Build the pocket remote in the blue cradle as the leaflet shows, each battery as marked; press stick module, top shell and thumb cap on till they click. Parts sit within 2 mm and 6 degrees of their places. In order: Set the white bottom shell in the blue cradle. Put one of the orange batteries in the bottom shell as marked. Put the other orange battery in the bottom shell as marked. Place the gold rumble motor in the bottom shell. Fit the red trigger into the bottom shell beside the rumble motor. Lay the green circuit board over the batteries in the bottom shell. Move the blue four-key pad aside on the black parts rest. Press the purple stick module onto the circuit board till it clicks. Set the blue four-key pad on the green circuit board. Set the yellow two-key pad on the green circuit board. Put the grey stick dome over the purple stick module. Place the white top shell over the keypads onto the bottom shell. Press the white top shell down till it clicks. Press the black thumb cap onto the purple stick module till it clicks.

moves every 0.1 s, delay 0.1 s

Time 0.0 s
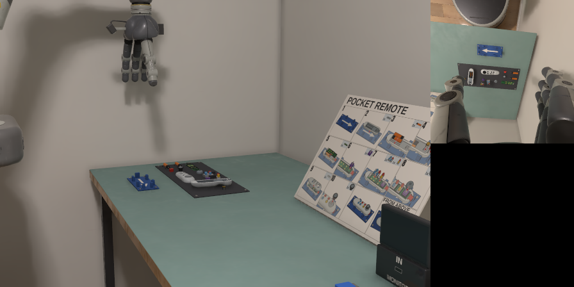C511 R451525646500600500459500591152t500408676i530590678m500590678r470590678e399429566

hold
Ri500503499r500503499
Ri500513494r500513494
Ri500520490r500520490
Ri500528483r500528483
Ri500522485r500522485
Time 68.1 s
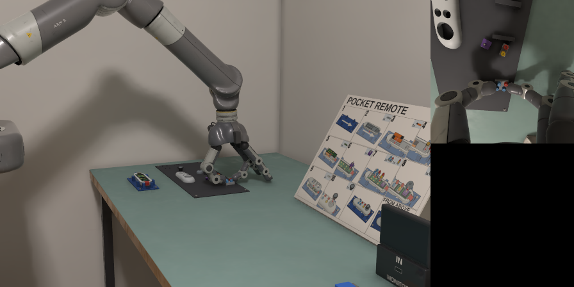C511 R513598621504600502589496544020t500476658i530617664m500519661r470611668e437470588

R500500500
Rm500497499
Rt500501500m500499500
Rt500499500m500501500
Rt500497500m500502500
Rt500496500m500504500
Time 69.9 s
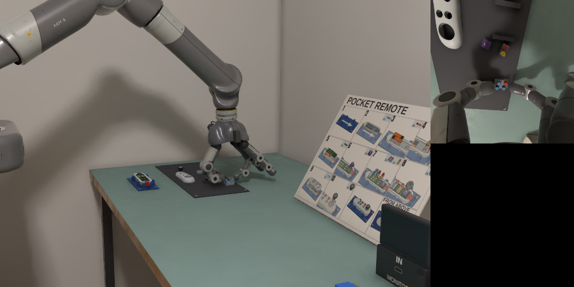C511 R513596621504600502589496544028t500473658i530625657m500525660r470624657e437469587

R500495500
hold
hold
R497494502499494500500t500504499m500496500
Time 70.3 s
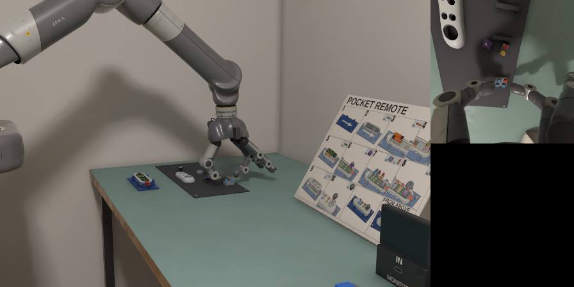C511 R513595621504600502589496544028t500473658i530624657m500525660r470624657e436469587

R494488506499487499500t500505499m500495500
R489490511499477497500
R484495513499468496500t500501499i500499501m500499499r500499501
R482498514499465496500t500501499i500496504m500498499r500494505
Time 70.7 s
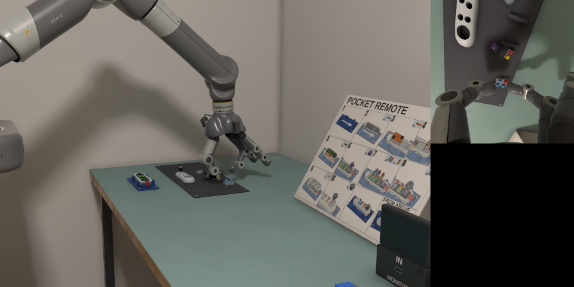C511 R509591624506600502574494567020t500477658i530624657m500520660r470624657e433464586

R483499514500465496500t500498500i500500499m500499500r500501500
R483500514500465496500t500499500i500499501m500497500r500498502
R484500514501466496500t500502501i500503497m500500501r500504497
R485501513501470497500t500502500i500503498m500498500r500499500
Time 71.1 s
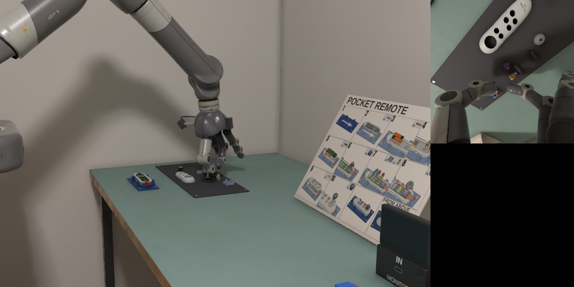C511 R502591630511599506528491596019t500476657i530621661m500518659r470623659e431459582

R489502509501476498500i500504497m500501501r500502498
R492503507501483499500t500501500
R495504504501490499500r500503497
R498503502501495499500r500505496
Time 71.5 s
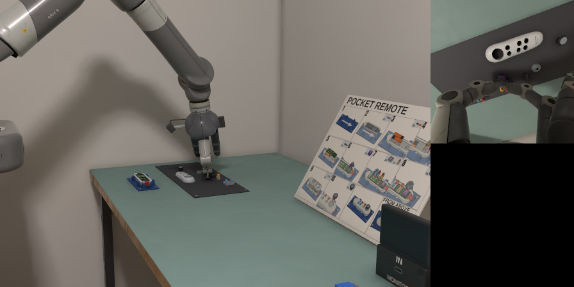C511 R497592634511599512494489599017t500478658i530624657m500519660r470622660e432458579

hold
hold
Rr500503498
hold
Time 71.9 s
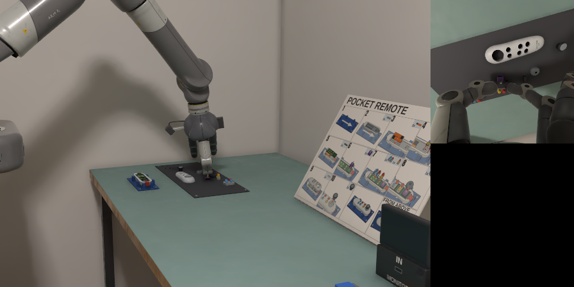C511 R497593635512599512492489599017t500478658i530624658m500519660r470624658e433459579

hold
R499504500
R499509500
R500511500
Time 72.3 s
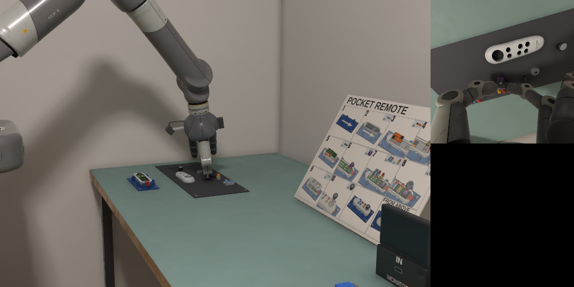C511 R497594635511599512492488599017t500479658i530624658m500519660r470625656e433459579

R500510500
R500507500r500500501
R500505500
hold
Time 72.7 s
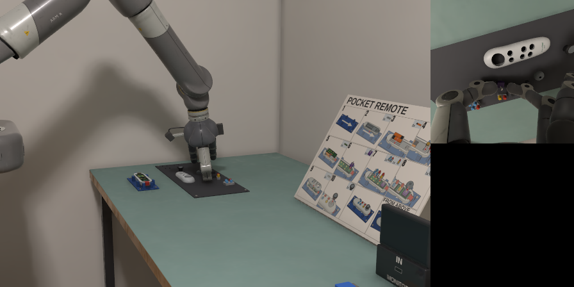C511 R497598635511599512492489599017t500479658i530624658m500519660r470625656e435461580

hold
hold
Rt500505500m500495500
hold
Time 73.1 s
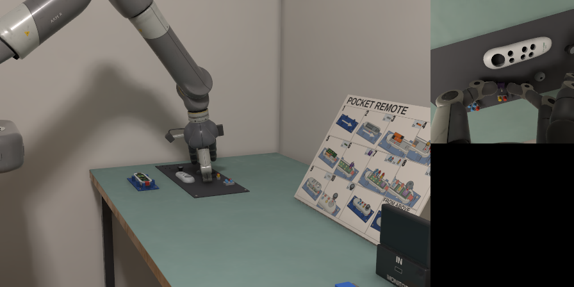C511 R497598635511599512492488599016t500479658i530624658m500518660r470625657e435461580

Rm500495500
Rt500504500m500495500
Rt500503500m500495500
Rt500501500m500498500
